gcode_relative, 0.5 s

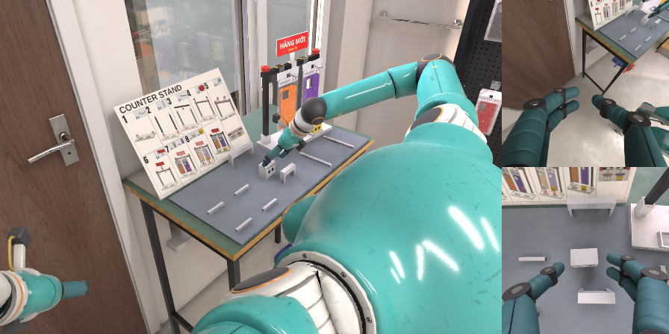R 519 -366 83, 56 2 -83, 4 -100 0, 61, tips 0 -40 145, 12 39 146, -12 39 146. L 383 334 245, 48 -47 -74, -70 -71 0, 18, tips 0 18 145, 12 -17 147, -12 -16 147. Base. Camera -94 421 713, 56 -62 -55, -76 -65 -3

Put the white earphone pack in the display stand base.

T1 G91 G1 X17.9 Y1.5 Z-34.9 A0.0 B0.0 C0.0 S61.6
T2 G91 G1 X0.0 Y0.0 Z0.0 A0.0 B0.0 C0.0 S17.4
